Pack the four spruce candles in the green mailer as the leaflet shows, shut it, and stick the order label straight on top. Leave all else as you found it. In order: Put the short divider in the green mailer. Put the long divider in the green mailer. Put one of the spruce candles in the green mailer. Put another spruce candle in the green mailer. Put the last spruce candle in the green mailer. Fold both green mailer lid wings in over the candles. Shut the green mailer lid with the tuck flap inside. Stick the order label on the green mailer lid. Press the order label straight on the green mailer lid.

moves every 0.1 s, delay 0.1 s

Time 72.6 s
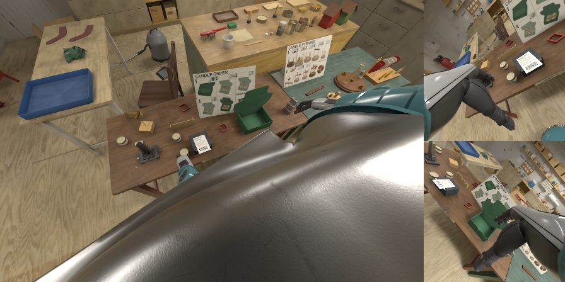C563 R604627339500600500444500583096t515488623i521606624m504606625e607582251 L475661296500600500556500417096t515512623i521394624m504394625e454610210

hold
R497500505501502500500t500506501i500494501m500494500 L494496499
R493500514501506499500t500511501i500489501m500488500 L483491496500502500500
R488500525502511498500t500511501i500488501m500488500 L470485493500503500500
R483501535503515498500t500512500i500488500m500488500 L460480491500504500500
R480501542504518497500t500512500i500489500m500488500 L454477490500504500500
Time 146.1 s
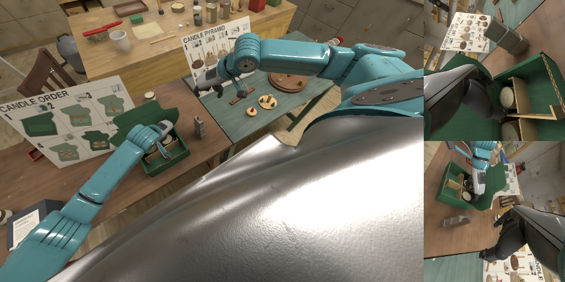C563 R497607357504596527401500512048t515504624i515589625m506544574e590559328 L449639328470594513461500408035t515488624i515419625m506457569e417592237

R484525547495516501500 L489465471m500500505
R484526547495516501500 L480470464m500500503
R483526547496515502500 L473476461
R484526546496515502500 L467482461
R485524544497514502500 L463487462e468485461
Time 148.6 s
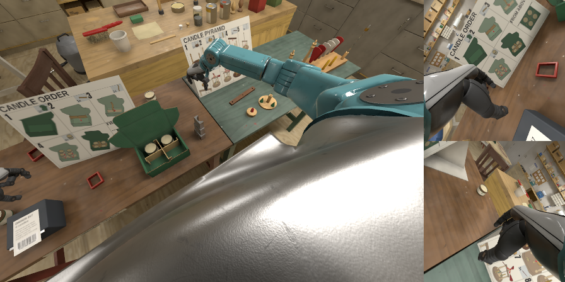C563 R485627392508599512414501550049t515503624i515590625m506544574e560571334 L339626272486599497515500401035t515488624i515419625m506457574e382564188

L486503505
hold
hold
hold
B501501501
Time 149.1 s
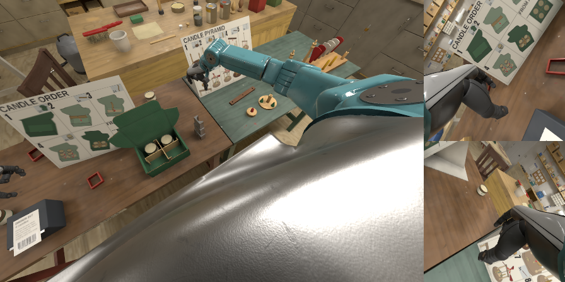C563 R485627392508599512414501550049t515503624i515590625m506544574e560571334 L335627273486599497517499401035t515488624i515419625m506457574e382565192

B509503509
B522506524
B536511539
B547515550
B552517556
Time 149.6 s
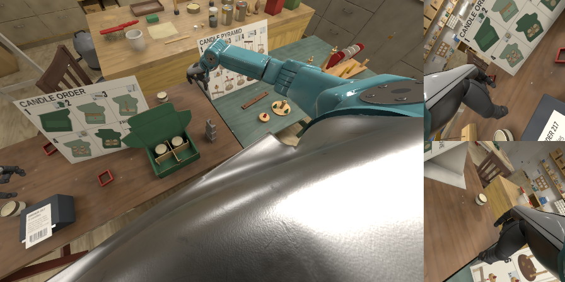C563 R484627392507599512413500550049t515503624i515590625m506544574e560571334 L335627273486599497517499401035t515488624i515419625m506457574e382565192

B551517555
B543515547
B531510534
B516505518
hold
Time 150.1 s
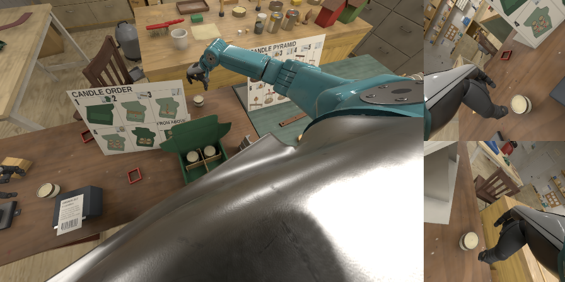C563 R485627392508599512414501550049t515503624i515590625m506544574e561571333 L335627273487599497517499401035t515488624i515419625m506457574e383565191

hold
hold
R499500500
hold
hold
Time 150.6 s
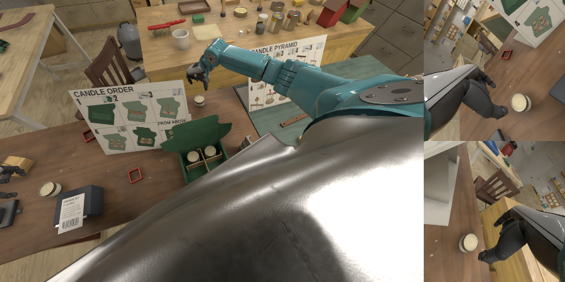C563 R485627392508599512414501550049t515503624i515590625m506544574e561571333 L335627273486599497517499401035t515488624i515419625m506457574e382565192

hold
R500509500 L500506500t500503500i500497500
R499519501 L500513500t500509500i500491500
R499529501 L500516500
R500533502 L500515500
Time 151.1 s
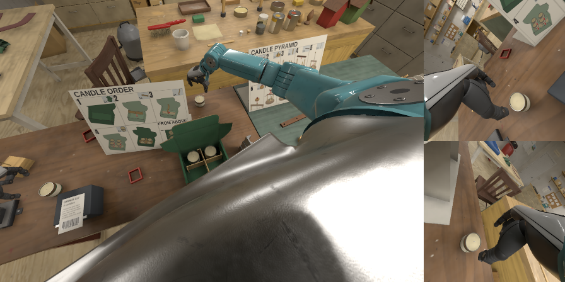C563 R485634392508599512414501550049t515503624i515590625m506544574e558573333 L335631273486599497517499401045t515494624i515412625m506457574e383567193

R500531501 L500515500
R500526501501500501500 L500515500
R500522501 L500515500
R500520500 L500515499
R500517501 L500515499501500500500
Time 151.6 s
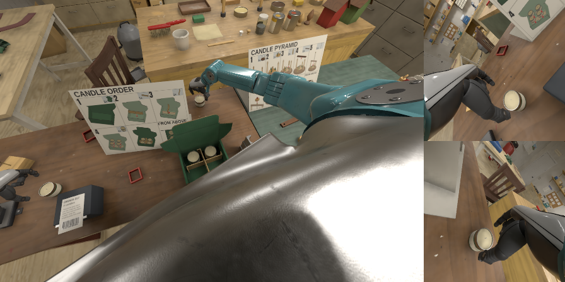C563 R484649393507599512413500550049t515503624i515590625m506544574e553578330 L335640273486599497517499401048t515497624i515410625m506457574e384571195

R500515500 L500516500
R500509500 L500518500
L501520500
R500501500 L500521500
L500519500
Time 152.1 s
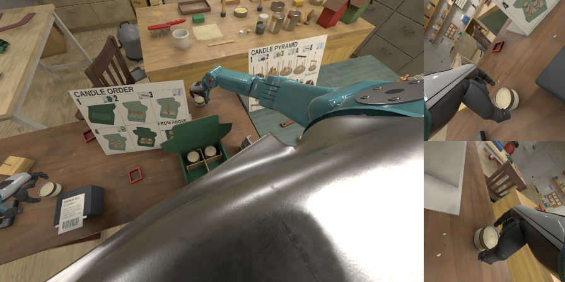C563 R484652393507599512413500550049t515503624i515590625m506544574e551580329 L335649273487599498517500401048t515497624i515410625m506457574e387575199

R500500500 L500512500
hold
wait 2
Rt500506500i500495500 Lt500494500i500505500
hold
Lt500494500i500505500
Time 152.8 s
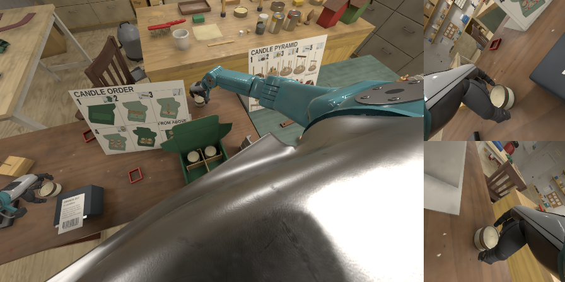C563 R484652393507599512413500550046t515505624i515588625m506544574e551580329 L335652273486599498517500401045t515494624i515412625m506457574e388577201

Rt500505500i500495500 Lt500495500i500505500
Rt500504500i500495500 Lt500495500i500505500
Rt500504500i500495500 Li500505500
Rt500504500i500495500 Lt500496500i500505500
Ri500495500 Lt500497500i500505500
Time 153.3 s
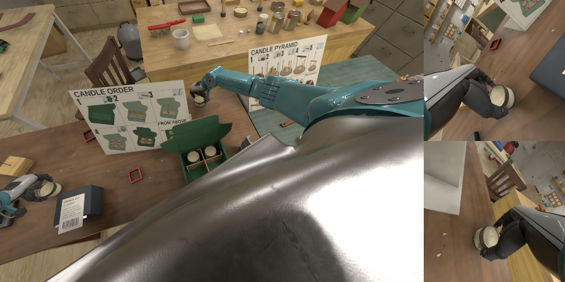C563 R484652393507599512414500550034t515513624i515579626m506544574e551580329 L335652273486599498517500401033t515487624i515421625m506457574e388577201

Rt500504500i500495500 Lt500499500i500502500
Rt500501500i500498500 Lt500494500i500506500m500500499
Rt501506499i501493499m500500498 Lt501489499i501511499m500500497
Rt501512499i501488498m500500497 Lt501487498i501513498
Rt501513499i502487498m500500497 Lt501486498i502514498m500500497
Rt501515498i502486498m500500497 Lt501486498i502514498m500500497
Rm500500497 Lm500500497
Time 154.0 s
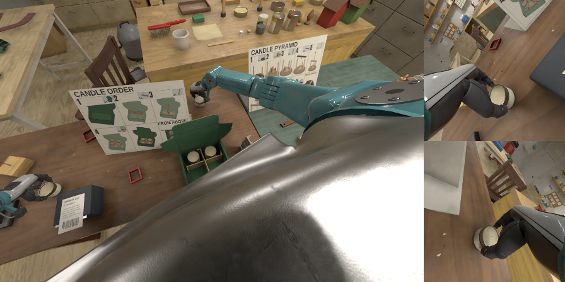C563 R484652393507599512414500550032t515514624i516577625m506544571e551580329 L335652273486599498517500401031t515486624i516422625m506457570e388577201

Ri501486498m500500497 Li501514498m500500497
Rm500500497
R500495500 L500494500m500500497
R500485500m500500497 L500483501
R500474500 L502469502500501500500
